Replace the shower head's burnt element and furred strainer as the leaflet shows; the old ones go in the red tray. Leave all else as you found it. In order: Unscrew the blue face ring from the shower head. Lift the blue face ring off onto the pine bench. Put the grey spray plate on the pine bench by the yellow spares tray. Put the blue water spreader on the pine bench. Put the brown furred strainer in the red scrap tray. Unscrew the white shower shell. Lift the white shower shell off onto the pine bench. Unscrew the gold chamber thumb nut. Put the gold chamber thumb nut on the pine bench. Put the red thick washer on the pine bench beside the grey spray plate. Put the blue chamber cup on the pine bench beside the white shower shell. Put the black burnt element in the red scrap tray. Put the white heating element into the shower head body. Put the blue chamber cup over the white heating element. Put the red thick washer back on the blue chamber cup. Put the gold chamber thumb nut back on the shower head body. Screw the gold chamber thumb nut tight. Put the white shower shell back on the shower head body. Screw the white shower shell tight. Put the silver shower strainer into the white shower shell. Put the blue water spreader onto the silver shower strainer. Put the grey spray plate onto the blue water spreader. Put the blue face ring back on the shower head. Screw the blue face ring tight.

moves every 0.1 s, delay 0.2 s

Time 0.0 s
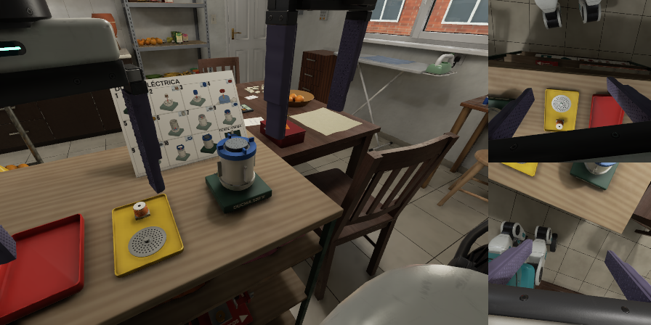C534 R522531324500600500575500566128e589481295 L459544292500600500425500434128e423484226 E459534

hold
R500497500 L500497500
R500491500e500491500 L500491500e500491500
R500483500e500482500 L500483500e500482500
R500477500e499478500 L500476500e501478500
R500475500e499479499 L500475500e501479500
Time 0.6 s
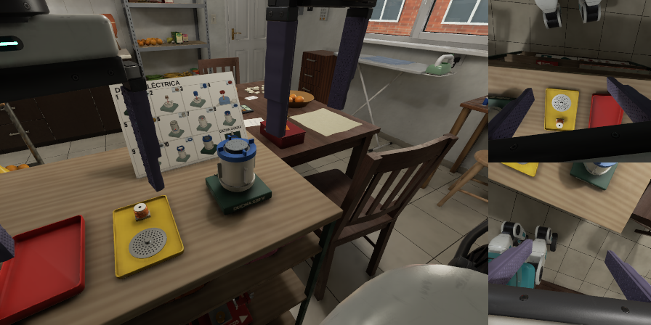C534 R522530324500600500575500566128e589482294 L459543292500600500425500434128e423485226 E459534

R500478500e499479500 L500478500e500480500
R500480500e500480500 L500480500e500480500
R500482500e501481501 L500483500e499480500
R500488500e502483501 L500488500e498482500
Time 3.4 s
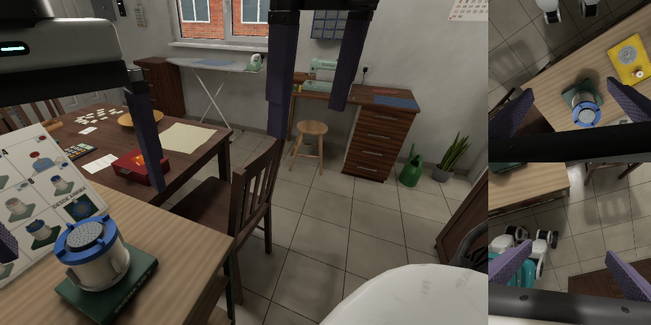C534 R523531324500600500575500566128e589482295 L460544292500600500425500434128e424484225 E459534

L498500499
hold
R500500500
hold
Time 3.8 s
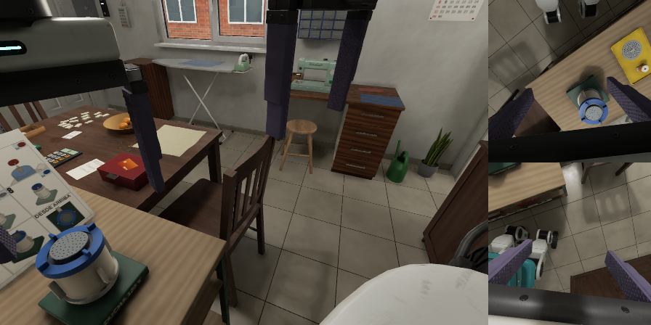C534 R522530324500600500575500566128e589481295 L459544292500600500425500434128e423484227 E459534

hold
hold
hold
E508501
E530503
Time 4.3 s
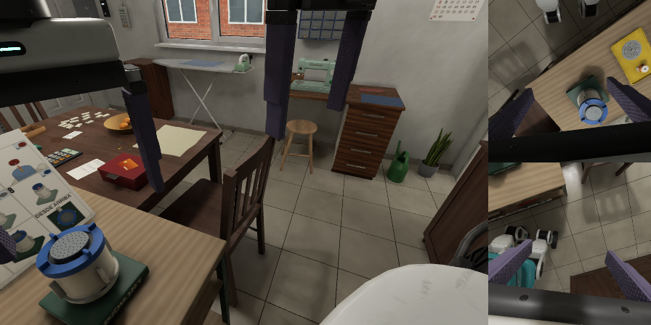C534 R522530324500600500575500566128e589481295 L459544292500600500425500434128e423484226 E459534

E562506
E595510
E622513
E640515
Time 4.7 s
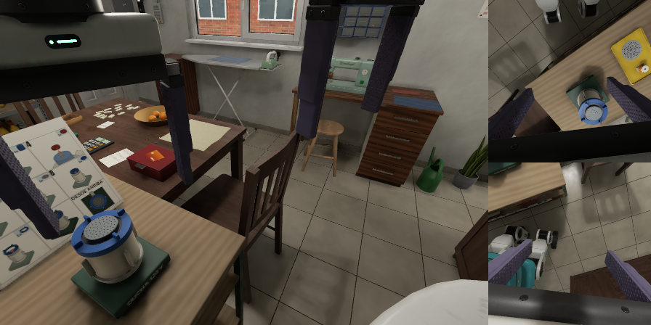C535 R537530319500600500585500553128e598481280 L470543298500600500415500447128e424483239 E468535

E646516
E641515
E624513
E597510
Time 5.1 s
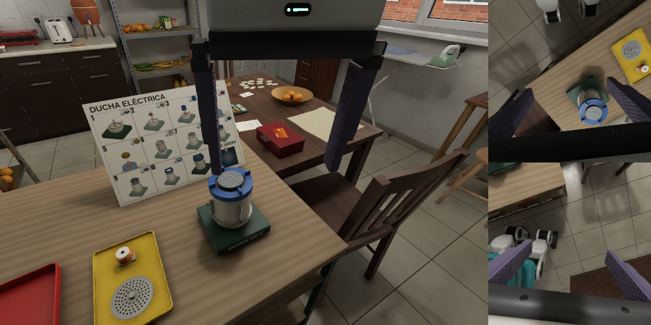C538 R582529282500600500600500496128e611480216 L515542303500600500400500504128e443482280 E502538

E562506
hold
hold
hold
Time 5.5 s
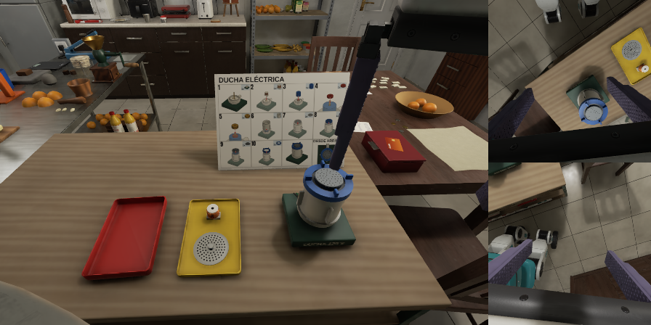C541 R597528246500600500590500457128e597479173 L543541291500600500410500543128e468481298 E526541

hold
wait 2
L501507511500499500500
L503514522500497500500
L504520533500495500500
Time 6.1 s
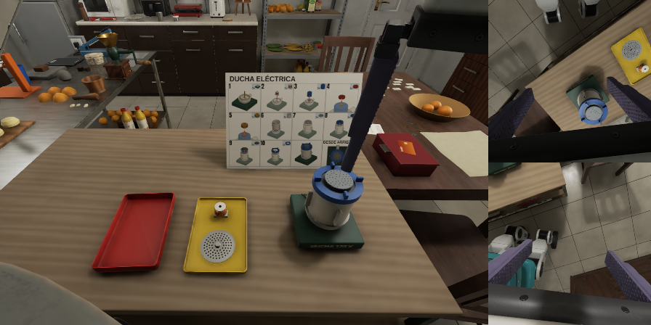C541 R597528243500600500589500455128e595479171 L544541290500600500411500545128e470481299 E527541

L505524539500495500500
L505527543500495500500
L505529545500494500500e505517512
L505530546501493500500
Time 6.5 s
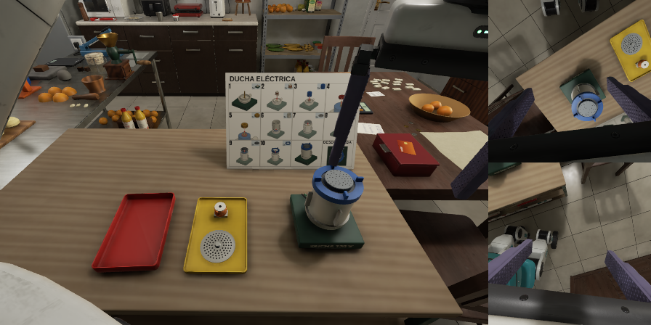C541 R597528243500600500589500455128e595479171 L546549303500600500408500540128e471487304 E527541

L505531545501494500500
L505533542500494500500
L505534538501494499500
L504532528501495499500
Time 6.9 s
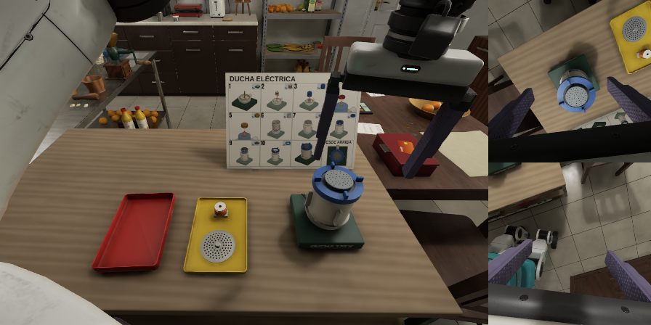C541 R597528243500600500589500455128e595479171 L548562323499600499405500531128e475496310 E527541

L503526517501496500500
L501515508
hold
hold
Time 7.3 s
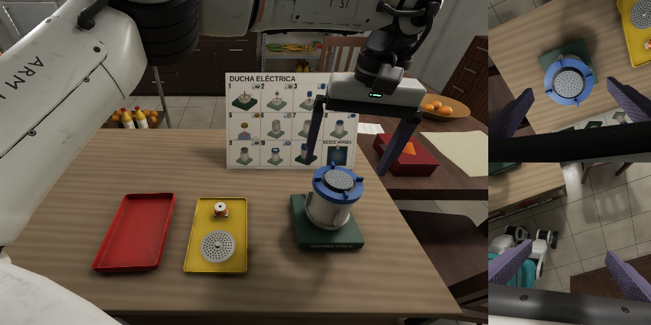C541 R597528243500600500589500455128e595479170 L550576335500600499403500524128e478505313 E527541

hold
L501513500500502500490
L502526500500503500500
L501528499500503500500
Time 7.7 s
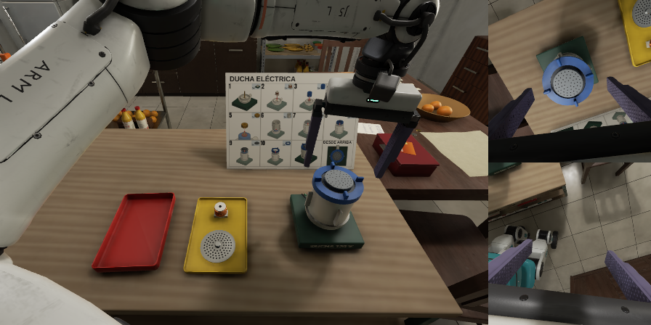C541 R597528243500600500589500455128e595479171 L550577336500600500403500523128e478506314 E527541

L501521499500503500500e501506502
L500512499
hold
L500500500
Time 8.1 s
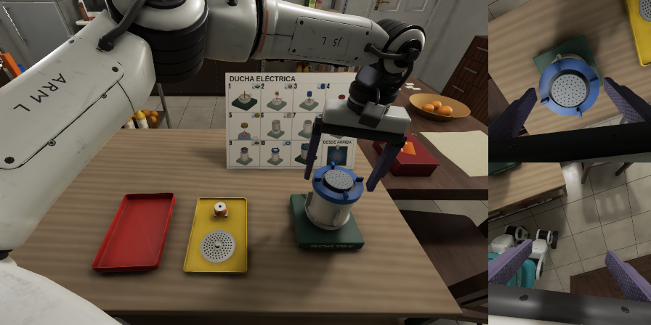C541 R597528243500600500589500455128e595479171 L550588336500600500404500528118e479510315 E527541

hold
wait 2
L500500500500500500460
L500500500500500500460
L500500500500500500460
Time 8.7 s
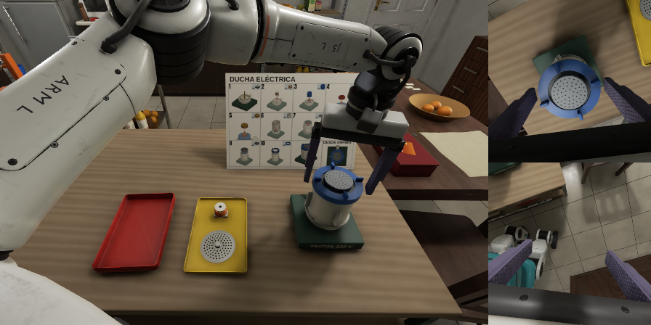C541 R597528243500600500589500455128e595479171 L550589335500600500404500528118e479511315 E527541

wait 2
L500500500500500500490
L500501500500500500490
L500503500500500500490
L500504500500487500500
L500504500500464500500
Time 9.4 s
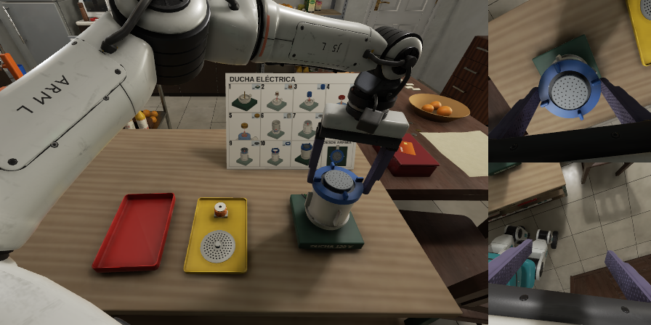C541 R597528243500600500589500455128e595479171 L551589335500600500404500528104e479511315 E527541

L500504500500448500500
L500504500500443500500e503492494
L499503500500442500500e503490493
L499502500500441500500
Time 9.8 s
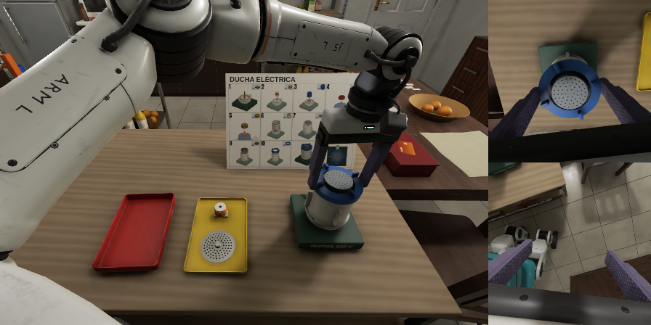C541 R597528243500600500589500455128e595479171 L551589336500600500401500483104e480510315 E527541

L499501500500442500500e500496498
L499500500500442500500
L499500500500442500500e499499500
L498500500500442501500
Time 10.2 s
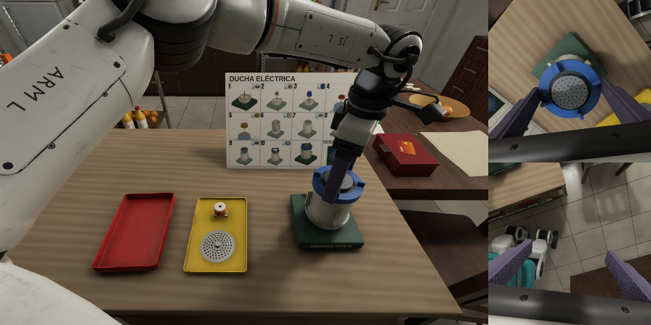C541 R597528243500600500589500455128e595479171 L551589336500600500450500413104e481506312 E527541

L498500499500442501500e499500501
L498500499500442501500
L498500499500442501500e500501500
L498500499500441501500
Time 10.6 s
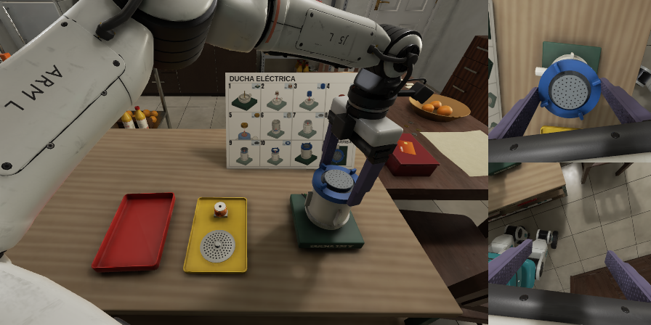C541 R597528243500600500589500455128e595479171 L551589336500600500534500406104e481506312 E527541

L499500498500441501500e500501500
L499500498500442501500
L499500498499442500500e500501501
L499500498499442500500
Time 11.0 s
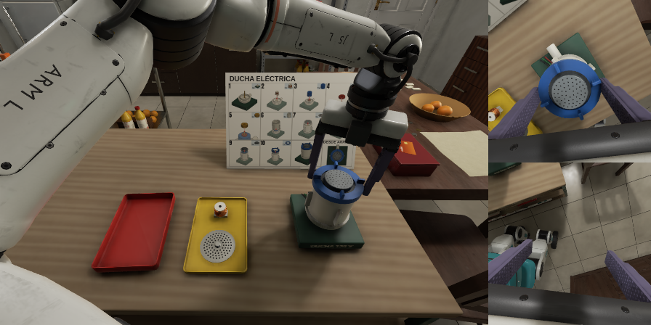C541 R597528243500600500589500455128e595479171 L551588336500600500594500467104e481505312 E527541

L499500498499442500500e500502502
L500500498500442500500
L500500498500456500500e501500500
L500500498500479500500
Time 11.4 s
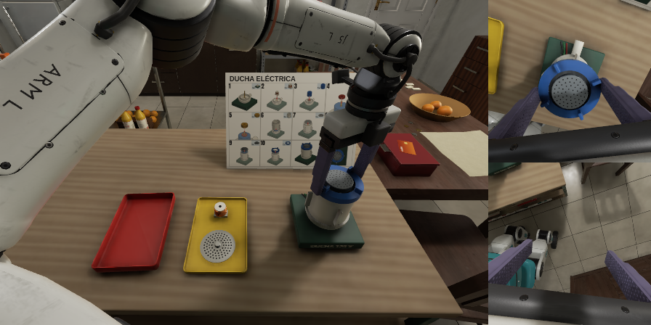C541 R597528243500600500589500455128e595479171 L550588336500600500586500551104e481505312 E527541

hold
hold
L500501499499501500514
hold
